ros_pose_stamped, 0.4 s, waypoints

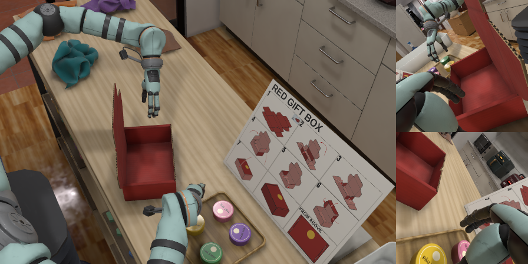R 478 -230 942, 8 7 -100, 75 65 10, 73, tips 13 -3 104, 18 82 106, 4 82 106. L 525 129 973, -26 -5 -96, 13 99 -8, 62, tips 12 -2 104, 18 -76 105, 4 -76 105. Base. Camera 180 -770 1897, 34 59 -74, 87 -50 0
right_pose: {position: {x: 0.4776, y: -0.2300, z: 0.9422}, orientation: {x: 0.416, y: 0.908, z: 0.045, w: 0.021}}
right_gripper: {position: 0.0726}
right_thumb: {thumb_x: 0.0126, thumb_y: -0.0033, thumb_z: 0.1044}
right_index: {index_x: 0.0177, index_y: 0.0820, index_z: 0.1055}
right_middle: {middle_x: 0.0037, middle_y: 0.0818, middle_z: 0.1056}
left_pose: {position: {x: 0.5250, y: 0.1295, z: 0.9734}, orientation: {x: -0.072, y: -0.988, z: 0.033, w: 0.131}}
left_gripper: {position: 0.0618}
left_thumb: {thumb_x: 0.0123, thumb_y: -0.0020, thumb_z: 0.1041}
left_index: {index_x: 0.0176, index_y: -0.0764, index_z: 0.1053}
left_middle: {middle_x: 0.0035, middle_y: -0.0764, middle_z: 0.1052}
base: {forward: 0.0000, left: 0.0000, turn_left: 0.000}

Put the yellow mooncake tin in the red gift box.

right_pose: {position: {x: 0.4797, y: -0.2305, z: 0.9341}, orientation: {x: 0.193, y: 0.980, z: 0.050, w: 0.010}}
right_index: {index_x: 0.0177, index_y: 0.0821, index_z: 0.1055}
right_middle: {middle_x: 0.0037, middle_y: 0.0819, middle_z: 0.1056}
left_pose: {position: {x: 0.5250, y: 0.1295, z: 0.9734}, orientation: {x: -0.072, y: -0.988, z: 0.034, w: 0.131}}
left_thumb: {thumb_x: 0.0122, thumb_y: -0.0027, thumb_z: 0.1039}
left_index: {index_x: 0.0175, index_y: -0.0765, index_z: 0.1051}
left_middle: {middle_x: 0.0036, middle_y: -0.0768, middle_z: 0.1052}
base: {forward: 0.0001, left: -0.0001, turn_left: 0.000}
